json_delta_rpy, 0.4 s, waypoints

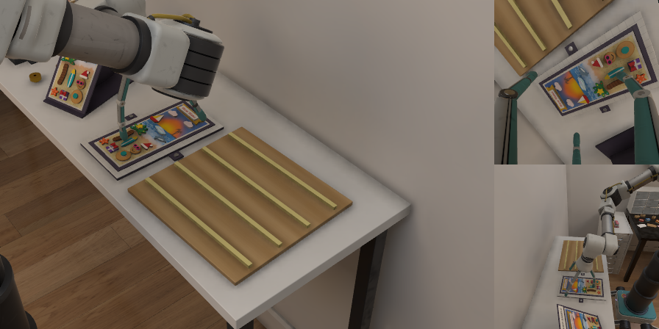R 488 171 51, 22 1 -97, -54 84 -11, 175, tips 0 -96 200, 83 49 200, -83 48 200. Base. Camera -70 -912 925, 45 62 -65, 81 -59 0

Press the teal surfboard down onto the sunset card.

{"arm": {"position": {"x": 7.7, "y": -3.1, "z": -4.0}, "rotation": {"roll": -0.2, "pitch": -0.2, "yaw": -0.1}, "index": {"index_x": 0.1, "index_y": -0.1, "index_z": -0.1}, "middle": {"middle_x": -0.2, "middle_y": 0.2, "middle_z": -0.2}}, "base": {"forward": 0.6, "left": -0.3, "turn_left": 0.0}}
